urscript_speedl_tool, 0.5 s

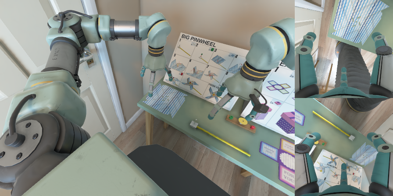R 280 372 280, 0 100 0, -85 0 53, 127, tips 0 -71 147, 62 36 147, -62 36 147. L 33 413 466, 0 100 -1, 96 0 28, 142, tips 0 82 147, 71 -41 147, -71 -41 147. Base. Camera 579, 0 75 66, 100 0 0

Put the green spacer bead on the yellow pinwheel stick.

speedl(in_tool([-0.189, -0.118, 0.131, 0.00, -0.01, -1.05]), a=5) # right
rq_move(87) # right
set_thumb([0.000, 0.022, 0.000]) # right
set_index([-0.031, -0.018, 0.000]) # right
set_middle([0.031, -0.018, 0.000]) # right
speedl(in_tool([0.021, 0.139, 0.151, 0.00, 0.01, -1.07]), a=5) # left
rq_move(0) # left
set_thumb([0.000, 0.000, 0.000]) # left
set_index([0.000, 0.000, 0.000]) # left
set_middle([0.000, 0.000, 0.000]) # left
set_base([0.000, 0.000, 0.000])
